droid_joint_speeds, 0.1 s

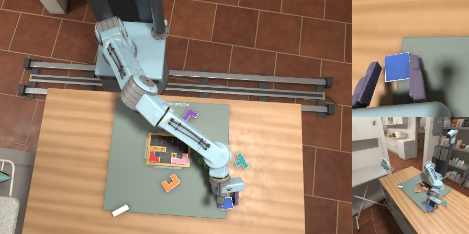R joints -26 58 42 56 -107 56 -119, 708 482 32, 82 18 -55, 21 -98 0, 46. Torso joints 323. Base. Camera 633 323 1028, -22 -2 -98, -8 100 -1

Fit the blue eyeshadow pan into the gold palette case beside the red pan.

[0.00, 0.00, 0.00, 0.00, 0.00, 0.00, 0.00, 0.62, 0.000, 0.000, 0.000, 0.00]
